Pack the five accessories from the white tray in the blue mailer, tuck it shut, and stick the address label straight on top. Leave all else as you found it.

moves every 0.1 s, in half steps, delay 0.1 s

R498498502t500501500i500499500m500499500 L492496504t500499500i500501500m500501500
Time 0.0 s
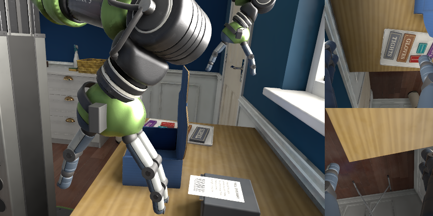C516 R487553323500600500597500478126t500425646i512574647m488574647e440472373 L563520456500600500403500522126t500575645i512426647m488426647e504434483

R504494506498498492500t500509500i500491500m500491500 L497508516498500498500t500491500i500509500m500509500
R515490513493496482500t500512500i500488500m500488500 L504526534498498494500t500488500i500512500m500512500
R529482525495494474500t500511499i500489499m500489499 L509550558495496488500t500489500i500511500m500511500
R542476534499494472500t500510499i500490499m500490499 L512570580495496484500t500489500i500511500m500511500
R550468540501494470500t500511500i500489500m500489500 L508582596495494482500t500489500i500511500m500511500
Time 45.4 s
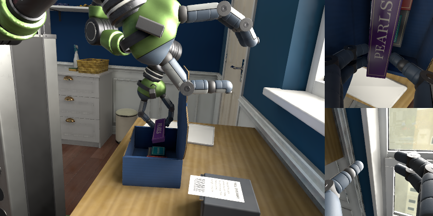C516 R526507331595531499531405500050t500466646i512532647m488532647e412495382 L503569429525597501403525501031t500525644i512476646m488476646e445496490

L493576472498500510500
L494570492
L494556500498500504500t500494499i500505499m500505499
L498534502t500498500i500502500m500502500
Lt500501500i500499500m500499500
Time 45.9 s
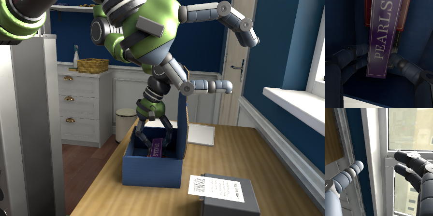C516 R526506331595531499531405500050t500466646i512532647m488532647e412495382 L503581427521598500402521501032t500525645i512476646m488476646e450495485

Lt500502500i500498500m500498500
Lt500503500i500497500m500497500
Li500497500
Li500497500m500498500
Lt500502500i500497500m500498500
hold
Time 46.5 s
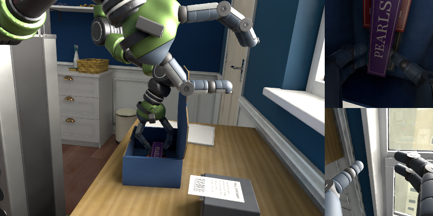C516 R526506331595531499531405500050t500466646i512532647m488532647e412495382 L503582427521598500402521501040t500529645i512472647m488472646e451495485

L500484502
L500460502500500498500
L502432510500502494500t500509500i500492500m500491500
L503410526499502488500t500517500i500483500m500483500
R499498516 L500410554497502482500t500522500i500478500m500478500
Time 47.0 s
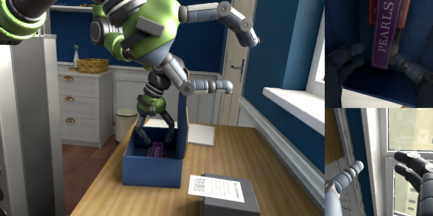C516 R526507331595531499531405500050t500466646i512532647m488532647e412495382 L503572428524597500403524502057t500538645i512464647m488464647e447496488

R498496544 L496428586497502480500t500516500
R500496580 L493448612497504480500
R501494612 L490462629499504480500
R502494632 L488470633499504480500
R502494640500500498500 L488474633499504480500m500499500
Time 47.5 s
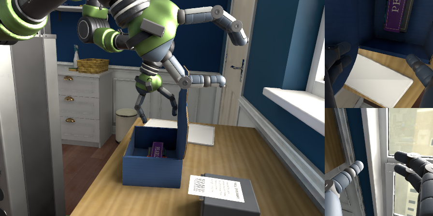C516 R527506347595531499531405500050t500466646i512532647m488532647e406496387 L503561450537593497407537504089t500554645i512448647m488448647e429493502

R503494642 L492474631499504480500
R502494640 L498472628499506478500
R502494640 L521468611501506480500
R502494640 L556464584501506484500
R503496642 L592462550504506490500
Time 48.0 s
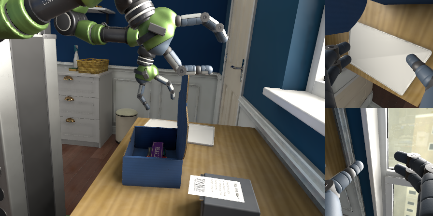C516 R528505377595530498530405500050t500466646i512532647m488532647e398495388 L505554475549587493414550507089t500554645i512447647m488447647e410488499

R505496642500498498500 L617462521
R507496642 L624466494506506498500
R507496642 L621470472506508500500
R502494630 L602474455508510500500
R499494608 L576482446508512498500
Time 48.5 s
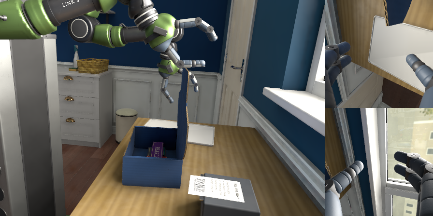C516 R529504410595530498530405500050t500466646i512532647m488532647e401496386 L532547473551586494415551514089t500554645i512447647m488447647e432495492

R497494576502500498500 L546488454
R496496540
R497498516 L505496488500502500500
hold
hold
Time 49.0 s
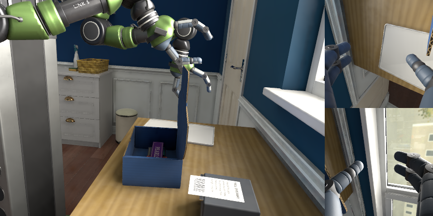C516 R529504417596529498529404499050t500466646i512532647m488532647e404496387 L536546468551586494416551518089t500554645i512447647m488447647e439495491

hold
R488508499
R476516499
R468522499
R464524500
R462522502
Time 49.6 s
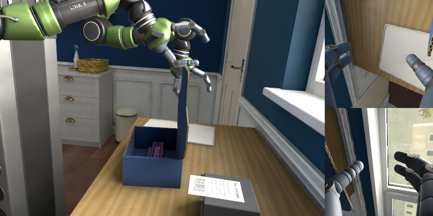C516 R526507417596529498529404499049t500466646i512532647m488532647e400496385 L536546468551586494416551518089t500554645i512447647m488447647e439495491

R460522502
R458522502
R454524500t500492501
R450530500t500489502
R446540500t500486502
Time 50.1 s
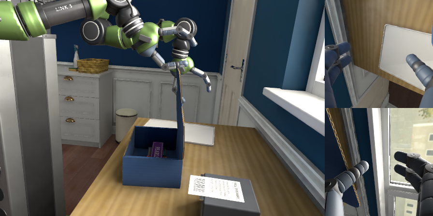C516 R517509417596529498529404499040t500476644i512532647m488532647e393495381 L536546468551586494416551518089t500554645i512447647m488447647e439495491

R446556500500500504500t500482502
R450570500500500508500t500479502
R464576502501500512500t500480501
R480578501499500518500t500487500
R498578500499500522500
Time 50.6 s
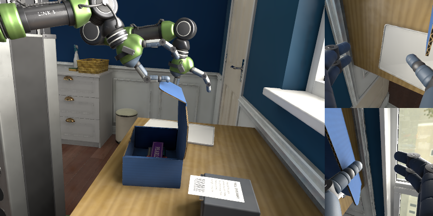C516 R507523417593536499536407499057t500458646i512532647m488532647e386493376 L536546468551586494416551518089t500554645i512447647m488447647e439496491

R512574499501500526500t500497500
R524570499501500528500t500499501
R528560499501500528500t500492500i500508500m500508500
R504532498499500524500t500481499i500517500m500517500
R473500489499500520500t500475498i500519500m500519500
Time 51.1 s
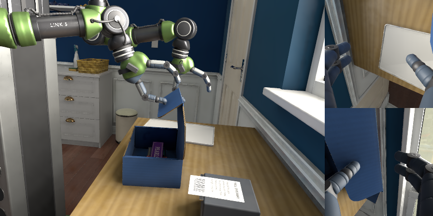C516 R510536417586551499551414499062t500457646i512536647m488536647e394495382 L536546468551586494416551518089t500554645i512447647m488447647e439495491

R450472468499498516500t500479497
R447462442499494514500t500487497
R472472409497492512500t500503500
R503488384497488512500t500511502
R526500367495488512500
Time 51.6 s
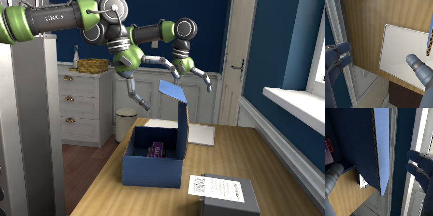C516 R503531406579561501561421502099t500436643i512553647m488553647e388494383 L536546468551586494416551518089t500554645i512447647m488447647e439495491

R536504362495488514500t500507502
R538508360493488514500t500503501
R540510362493488514500
R554518375493490518500
R573530395493492524500
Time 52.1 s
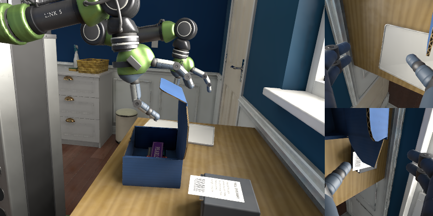C516 R511533378572569506568428511090t500445646i512553647m488553647e400496388 L536546468551586494416551518089t500554645i512447647m488447647e439495491

R595546434493496530500
R609556471496498534500
R602552497495502530500
R582542508495502524500
R547524510497502514500
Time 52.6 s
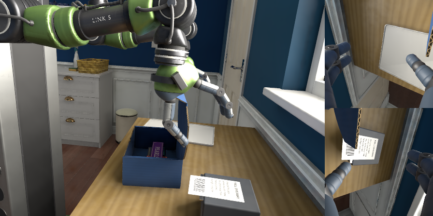C516 R531544367556583506581444515090t500445646i512553647m488553647e431492382 L536546468551586494416551518089t500554645i512447647m488447647e439495491

hold
R502500504500500502500
hold
hold
R500500500
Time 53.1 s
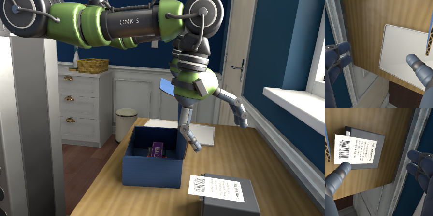C516 R535546368552585505584448516090t500445646i512553647m488553647e435490382 L536546468551586494416551518089t500554645i512447647m488447647e439495491

R498500508 L498500494
R493500524500502498500 L495498482500502496500
R487498533 L493498472
R485498533 L491498472
R483498525 L485498479
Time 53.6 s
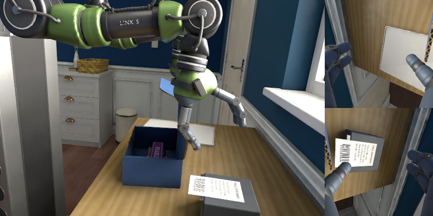C516 R534546371552585504584448515090t500445646i512553647m488553647e434491383 L536546465552585494417553518089t500554645i512447647m488447647e439495492

R479500517 L479498485
R474500511 L471500489
R466500512 L465500490
R459500516502498500500t500501500 L459500488498500500500
R453498520508496500500 L453498482494502500500
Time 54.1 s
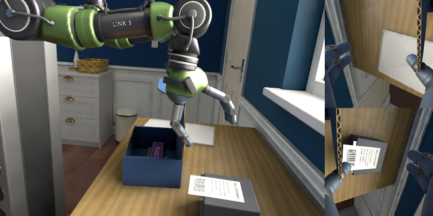C516 R529546374552585504584448516091t500445646i512553647m488553647e428493385 L531546463552585494417552519090t500555645i512447647m488447647e435495494

R459498520510496500500 L457498482492502500500
R473498515t500502500 L473498487492502498500t500499501
R488500509
hold
hold
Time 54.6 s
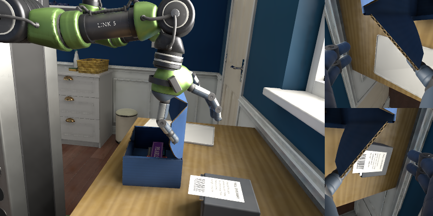C516 R523546377552585509583447516090t500446645i512553647m488553647e423494385 L525546460552585489418553519090t500555646i512447647m488447647e431494496

hold
R487498515510496502500 L485500487490502502500
R475498529518490503500 L471498473482508505500
R466498544524488503500 L462498460476510503500
R464498550526488501500 L462498452474512501500
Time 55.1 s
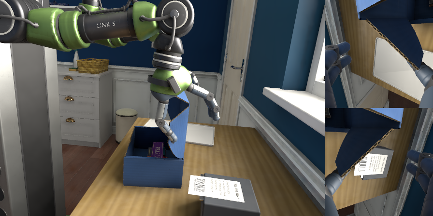C516 R521546380551585515583447516090t500446645i512553647m488553647e421494385 L522546458550585483417553518090t500555646i512447647m488447647e428494497

R468498550522488501500 L468498453478510501500
R474500543518490499500 L474500457482508501500t500499500
R480500539t500501500 L480500463t500499500
R486500535506498500500 L484500465
R489498531 L489498470
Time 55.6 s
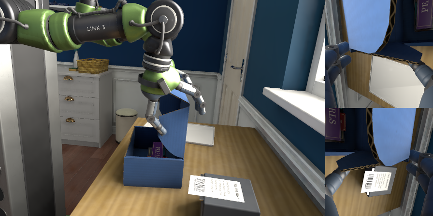C516 R516546390549582530582445515089t500446645i512553647m488553647e417495386 L516546448548582469418554517089t500554646i512447647m488447647e426493499

R491498524 L491498476498500498500
R483500517500500492500 L483500485498500490500
R472504509501500482500 L472504493499500482500
R462510504501500472500 L462510498499500472500
R456512502500500464500 L456512500498500464500t500500499
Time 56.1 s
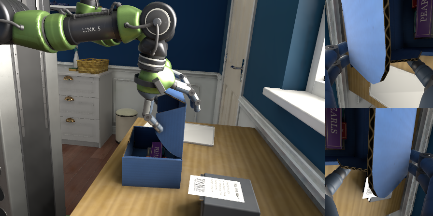C516 R513547394554579530579441515089t500447645i512553647m488553647e408496387 L513547444553579469421560516089t500553646i512447647m488447647e422491505

R456516502500500460500 L454516502498500460500
R456518502500502458500t500499501 L456518502500500458500
R458522500500502458500 L458522502500500458500t500502500
R460526500500500456500t500498500 L460524502498500458500
R462528500500500456500 L462528502498500458500
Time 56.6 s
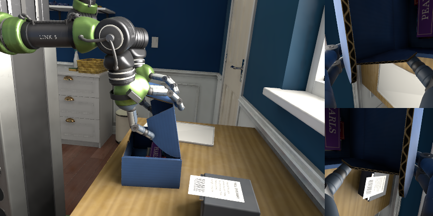C516 R504550394574560530559421514089t500447646i512553647m488553647e386494389 L505550444574560469442580517089t500553645i512447647m488447647e418485523

R462532502500500456500t500501500i500499500m500499500 L462530500498502456500
R464534502500500456500t500505500i500495500m500496500 L464534500498502456500
R466534500498500460500t500506500m500495500 L466532500498502460500
R470524493491498478500i500495500 L472522505505504480500
R473512485484494501500i500495500m500497500 L476510511514506501500
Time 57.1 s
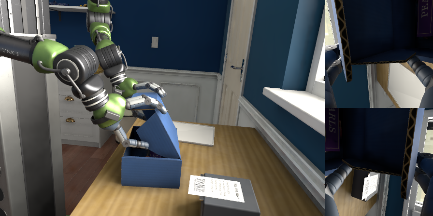C516 R497556394589535530532407515084t500449646i512552647m488549647e373490392 L498556445588535468469593517090t500554645i512446647m488447647e435483535

R473506481481492519500 L477504517519508519500i500502500
R471504481479490527500t500501500i500496500 L473504517521510527500i500501500
R467508485483492533500t500499500m500501500 L467506516518510533500
R465508490490494539500i500498501 L464508510512508538500
R468508493494496542500t500496500i500501501m500505500 L466506506506504542500
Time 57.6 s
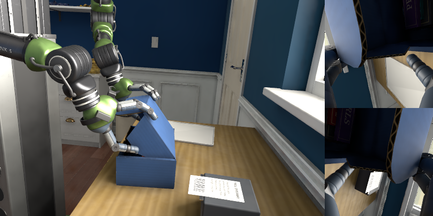C516 R491558391580551530544415529081t500451646i512551646m488547647e373490392 L492558448579552468457585531091t500554645i512446646m488447647e430482536

R472504495498498540500t500495500i500502501m500505500 L470504501502502540500
R480502497499500530500i500501500 L480502499501500530500
Li500503500
Ri500498500 L496500500500500506500i500504500
L498500500i500505501
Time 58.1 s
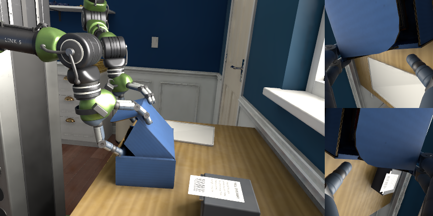C516 R486559390567568530561427531091t500446646i512555647m488552647e376491391 L487559448566568468440573533092t500554645i512444646m488447647e424482533

Ri500497500
Li500506501
Ri500496500 L500488502t500491500i500502500m500509500
L500464504t500487500i500501500m500512500
L500432506t500487500m500512500
L498404508t500499500i500503500m500501500
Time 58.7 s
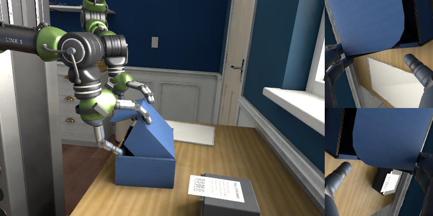C516 R486559390566568530561427531090t500446646i512554646m488552647e376491391 L487556449566568468440573533077t500545645i512446646m488456647e422481535

L498390500500496502500t500496500i500509500m500503500
Ri500496500 L495392486500486508500t500495500i500508500m500505500
L492416464503476514500t500495500i500513500m500505500
L490450446503470520500t500498500i500502500m500501500
L489480434505466522500t500494499i500504500m500505499
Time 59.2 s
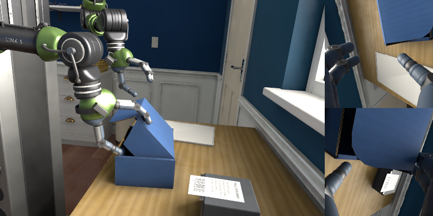C516 R486559390567568530561427531090t500446646i512553646m488552647e376491391 L486536446564572474433569527062t500538645i512457646m488462647e426483532

L489494432505464524500t500499500i500505500m500502500
L487498431505462524500i500505500m500501500
L487500431505462526500i500501500
L491510438503468524500i500503500
Ri500497501 L498530452503476522500
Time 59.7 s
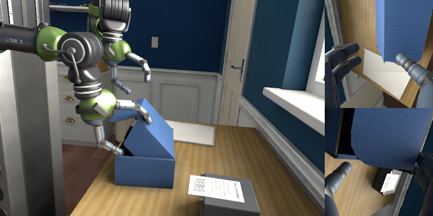C516 R486559390567568530561427531090t500446646i512553646m488552647e376491391 L483535433555583493417556509058t500537645i512461646m488464646e437492512

L505548472503484518500
L509554486501492514500i500501500
L510548496501496512500
L508536500498500510500
L508530502500500508500
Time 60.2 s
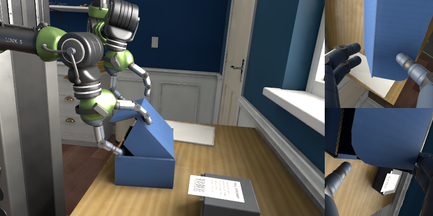C516 R486559390567568530561427531090t500446646i512553647m488552647e376491391 L484544427545589499411545502056t500537645i512463646m488464646e438494505

L510530502
Ri500497500 L514532499500500502500t500498500i500502500m500501500
L516532499t500494500i500504500m500504500
L512532499500500496500t500491498i500507499m500507499
L508530500499500488500t500489498i500509499m500509499
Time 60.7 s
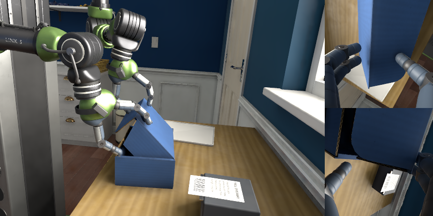C516 R486559390567568530561427531089t500446646i512552647m488552647e376491391 L487551427542591499409542502051t500534645i512466646m488466646e438494503

Ri500498500 L502528500499500478500m500507499
L498526502498500466500t500503502i500499501m500499501
Ri500501500 L494526502498500458500t500501501i500500501m500500501
Ri500502500 L494526502498502454500t500497500i500502500m500503500
L494518500498502462500
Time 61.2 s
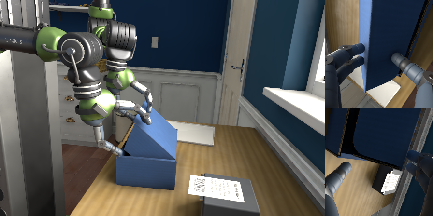C516 R486559390566568530561427531089t500446646i512551647m488552647e376491391 L487556427560580499420560502043t500529645i512470647m488469646e439493509

L496512500i500503500
L498504500500500490500t500499500
Lt500500501i500502500m500502500
Lt500501501i500501500
Lm500501500
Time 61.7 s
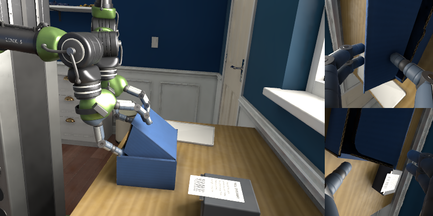C516 R486559390566568530561427531089t500446646i512552647m488552647e376491391 L487558427570571498429570502040t500527645i512471647m488470646e441493511

Rt500503500i500496500m500497500
R500494496t500511500i500488500m500489500 L500504502500502496500
R499488488m500489500 L500506502500502492500i500499500m500499500
R497478480t500511500i500488500m500489500 L498508502499502488500t500502500i500498500m500498500
R497472472t500511500i500488500m500488500 L498508502499502486500
R496464466t500511500i500488500m500488500 L498508502499502486500
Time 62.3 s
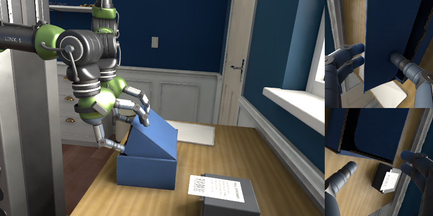C516 R486557388566568530561427531064t500458646i512539647m488540647e376491393 L487558427573568498432573502042t500528645i512469647m488468647e442493512

R498460462t500512500i500488500m500488500 L498508502499504486500
R500458458t500512500i500488500m500487500 L500508502499504486500
R502460456500504498500t500513500i500489500m500488500 L500508502499504486500i500501500
R508464454500508496500t500508497i500494498m500493498 L500508502499502486500m500501500
R514470455502512494500t500504500i500497500m500497500 L498508502499502486500
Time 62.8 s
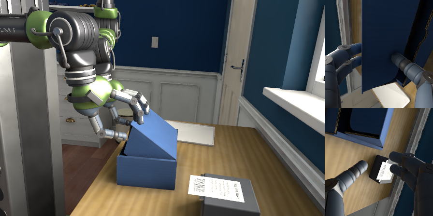C516 R486549379567568529561427530028t500477646i512522647m488522647e378491397 L487560428580560495440580503044t500529645i512468647m488467647e443493513

R522480461502514492500t500507498i500495499m500494499 L498508502499502486500
R527492469502516492500t500514495i500489497m500489497 L498508502499504486500i500502500
R529504479502518490500t500502500i500498500m500498500 L494514502t500501500m500502500
R531512487502520490500t500495502i500503501m500504501 L488520503500502496500
R530518493502520490500m500506502 L484520503500500508500i500503499
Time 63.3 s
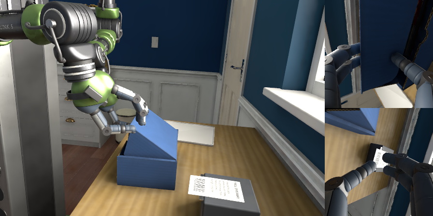C516 R491546372574564523560423522011t500486643i512515645m488514645e381492397 L486561428585553494447585504045t500529645i512468647m488467647e445493513

R530522497502520490500 L486514501501500516500t500503500i500500499m500499499
R530522497502520490500 L488508501501500522500t500503500
R532522497502518490500 L488506501501500524500
R532520497502518490500 L488506503503500526500t500502500
R532522497502518490500 L490504500503500526500t500501500
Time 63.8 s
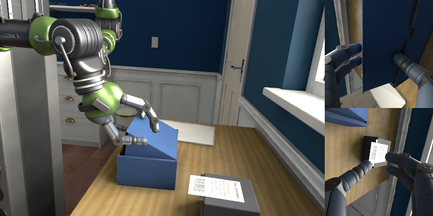C516 R498551371581558512556418513021t500480645i512519646m488519647e383493395 L483564428577563494437578504051t500533645i512465647m488465646e443493513

R530522497502520490500 L490504500501500526500t500499500
R530522497502520490500 L490504500501500526500m500502500
R530520497502520490500 L490504500501500526500
R530522497502518490500 L492502500501500526500i500504500
R530522497502518490500 L492502500503500526500
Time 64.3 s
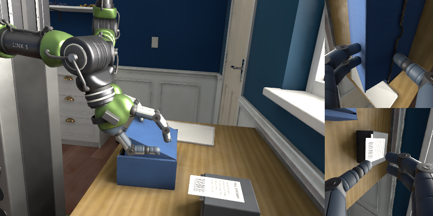C516 R505555369586552501551414504021t500480645i512519646m488519647e386493392 L481565428564577495423564506051t500532645i512465646m488464646e441493512

R530522497504518490500 L492506502503500526500m500503500
R530520497504518490500 L490520502503500524500
R530520497502518490500 L488534503501500520500i500504499
R526518497502516492500 L488542503
R522516499502514494500 L490540502500500506500i500504500m500502501
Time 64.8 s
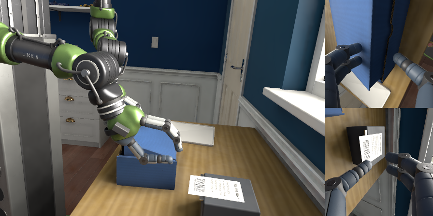C516 R512560368589545490545411496021t500480645i512519646m488519647e390494390 L479569428550586496414550506049t500532645i512466646m488466646e439493509

R518510499502512494500 L492538502
R512508499500508496500 L492532502
R506504500 L494522502
R502502500500502498500
L498504500
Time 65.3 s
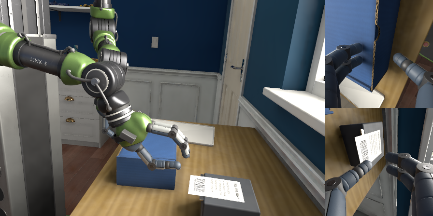C516 R515562368589543484542410493021t500480645i512519646m488519647e392495389 L478576429549587497413549506049t500532645i512466647m488466647e440494508

Lm500502499
Lm500502499
hold
R500508500 L498494500
R502524500 L496474500
R504540500 L498448502498502502500t500506500i500498500m500495500
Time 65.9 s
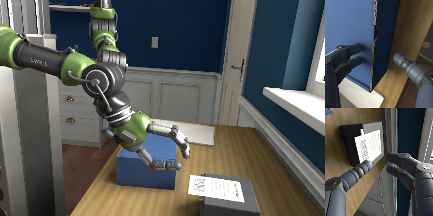C516 R515563368589542484541409493021t500480645i512519646m488519647e393495389 L478576429549587496413549506048t500532645i512467647m488467646e440494508

R504548500 L506422504496506500500t500507500i500495500m500495500
R504552500 L522420509490512498500i500494500
R506552500 L545436514484520495500
R512546497 L563458519480526493500t500501501
R520532497500502502500 L573474519478528491500
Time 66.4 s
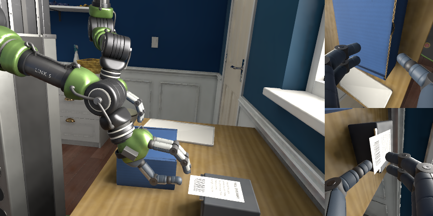C516 R517573367589542484541409493021t500480645i512519646m488519647e399495388 L482562430549586487414550510059t500539645i512463647m488462646e434492514

R526516495 L577482518478530491500
R530508495 L577484518478530493500
R524502495500500500500t500504500i500496500m500495500 L577486516478530493500
L577486516478530491500
Rt500504500i500496500m500495500 L577486516478528491500
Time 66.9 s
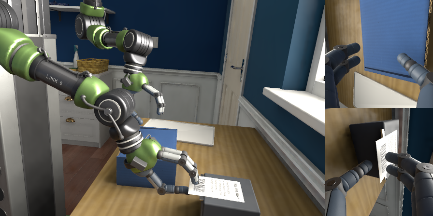C516 R522577366589542483542409492018t500482645i512517646m488517647e405496387 L499558433547580462420556519060t500539646i512462647m488462646e424491508

R500498500t500504500i500496500m500494500 L575486519478528491500
Rt500504500i500496500m500495500 L567488517482526493500
R498496502t500504500i500496500m500494499 L555490512484520495500
Rt500504500i500496500m500494499 L536494508490514496500
Rt500504500i500496500m500495500
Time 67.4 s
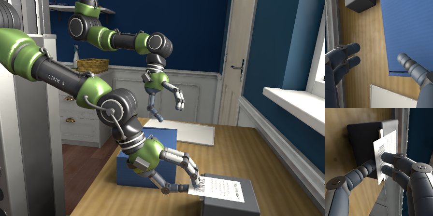C516 R523576366589542483542409492005t500488645i512511646m488509646e405496387 L513556435542571443427563525060t500539646i512462647m488462646e426493499

R498498500t500504500i500496500m500496500
Rt500505500i500495500m500501500
Rt500503500i500498500m500498499
Rt500504498i500497499m500494498
R502496500t500507496i500494497m500490497
